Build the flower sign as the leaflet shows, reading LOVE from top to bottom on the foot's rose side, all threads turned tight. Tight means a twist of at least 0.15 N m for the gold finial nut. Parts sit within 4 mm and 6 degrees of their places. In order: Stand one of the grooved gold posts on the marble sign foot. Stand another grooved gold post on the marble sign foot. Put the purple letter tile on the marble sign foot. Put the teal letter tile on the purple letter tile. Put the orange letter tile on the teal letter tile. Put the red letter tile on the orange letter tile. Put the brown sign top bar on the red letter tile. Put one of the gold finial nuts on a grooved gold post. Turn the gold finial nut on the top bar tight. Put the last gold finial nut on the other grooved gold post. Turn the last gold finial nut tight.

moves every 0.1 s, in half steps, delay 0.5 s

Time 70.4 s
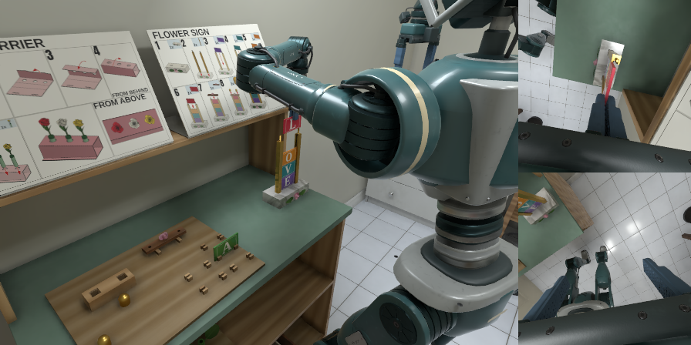C528 R612545493499600501589500545110e685504481 L530585503501600499427501568003e499535435

L501522503
L500524500503500499500
L499526497505500496500
L496530495507500492500
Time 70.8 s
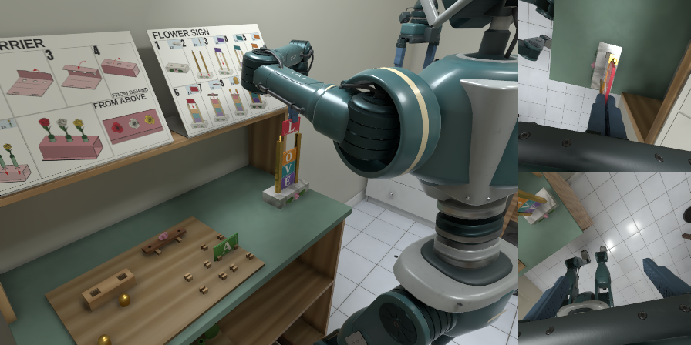C528 R612545493499600501589500545110e685504481 L529589504497600496427501568003e502536437

L498538496506500494500e482516487
L498546499e493516496
L500540500
L500528500
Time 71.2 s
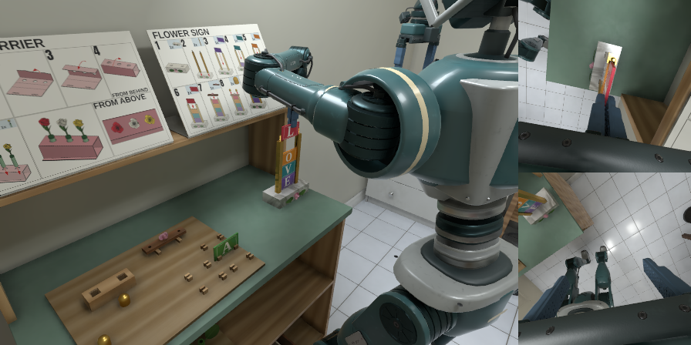C528 R612545493499600501589500545110e685504481 L529593505497600496427501568003e502538438

L500512500
L500504500
hold
hold
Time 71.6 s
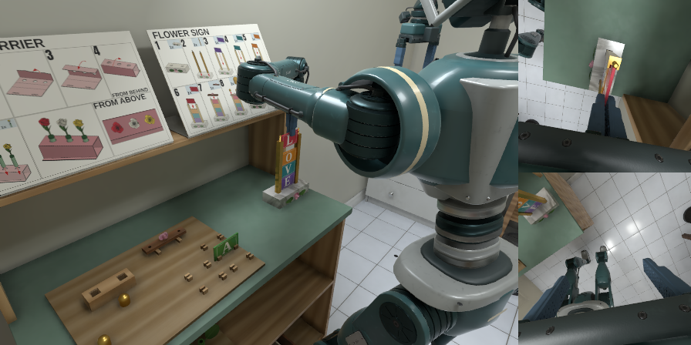C528 R612545493499600501589500545110e685504481 L528601504501600500427501568003e499542436

L500502500500500500525
hold
hold
hold
hold
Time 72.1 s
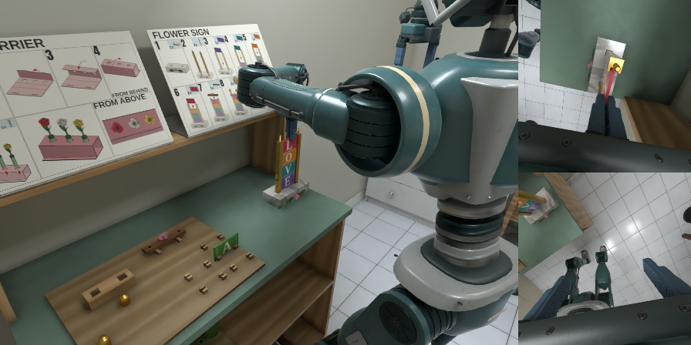C528 R612545493499600501589500545110e685504481 L528604504500600500427501568003e499543436

hold
L500490500
L500472500
L497448498
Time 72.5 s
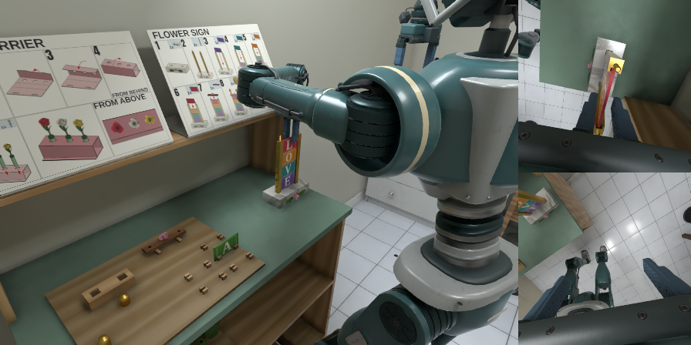C528 R612545493499600501589500545110e685504481 L528605504500600499427501568021e499543436

L491428492
L473444475502500501520
L447490451502500504500
L426528432504500505500
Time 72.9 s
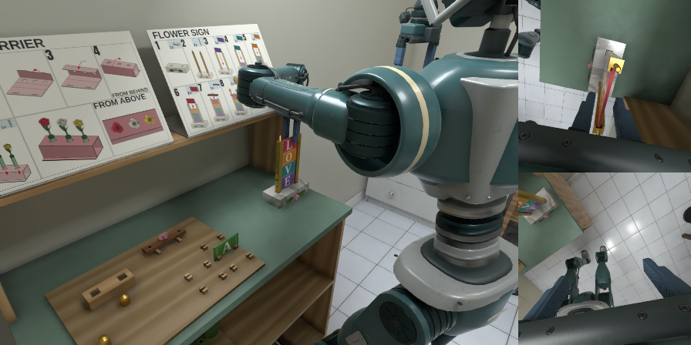C528 R612545493499600501589500545110e685504481 L528604504500600499427501568028e499543436

L419544428504500505500
L420544429502498504500
L423544429502498504500
L421544428504500505500
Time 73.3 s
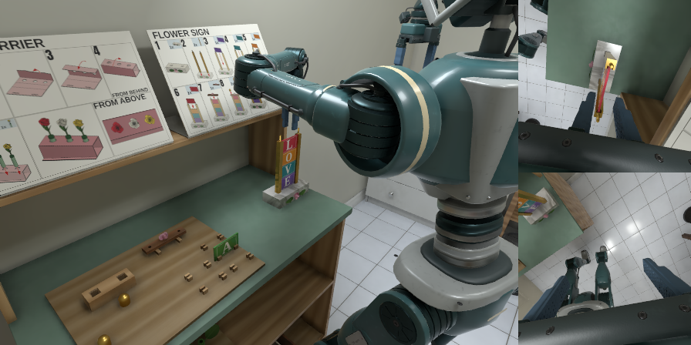C528 R612545493499600501589500545110e685504481 L527593503500600500427500568028e497537433

L420544427504500505500
L421542428504500505500
L422542430502500504500
L420542429502500504500e478506418
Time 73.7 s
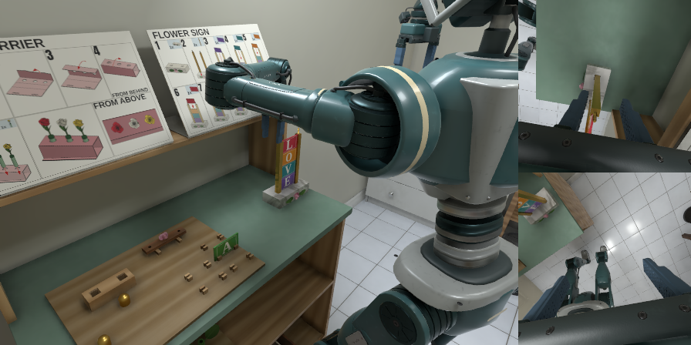C528 R612545493499600501589501545110e685504481 L510599488497600503427495568048e482540418

L420544427504500505500
L423542429504500505500
L421544428503498506500
L422542430503498506500
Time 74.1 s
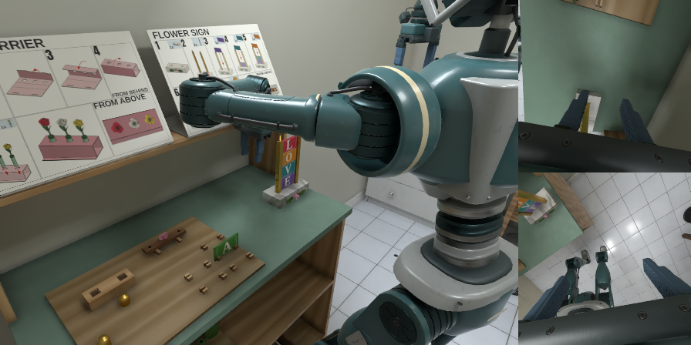C528 R612545493499600501589501545110e685504481 L494609473494600507427491567048e473544399

L423542429504500505500
L421542428504500505500
L421542428504500505500
L422544430504500505500
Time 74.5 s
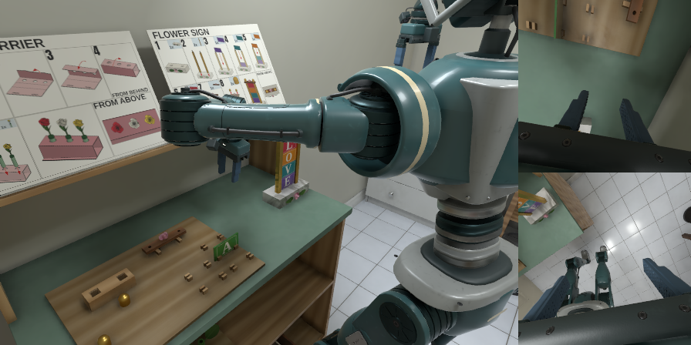C528 R612545493499600501589501545110e685504481 L477618459491599510427486567048e469546381

L419546431504500505500
L423548449502500504500
L425554474502500504500
L438552499
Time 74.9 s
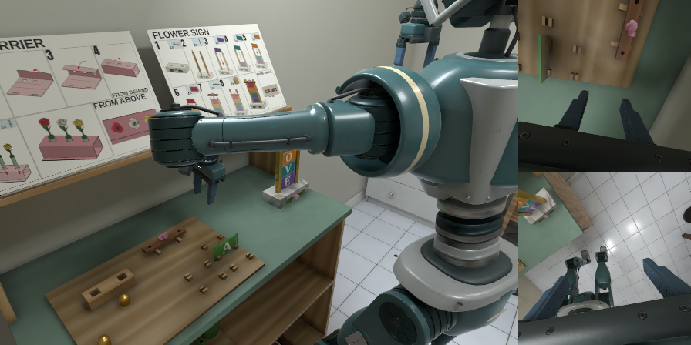C528 R612545493499600501589501545110e685504481 L461626444487598513427482566048e470548366

L459540511
L479522513e495502534
L491508508e498498515
hold
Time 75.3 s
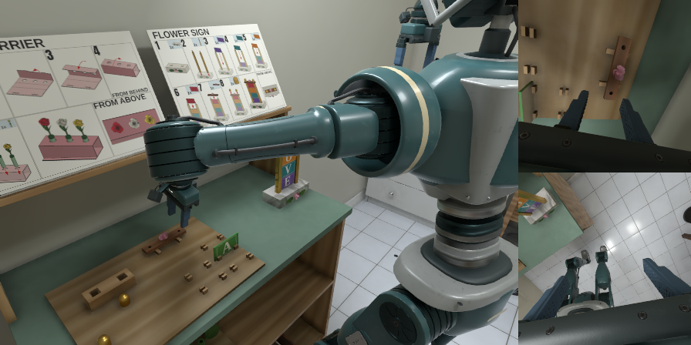C528 R612545493499600501589500545110e685504481 L444636431484597516428478565048e471550357

hold
hold
hold
hold
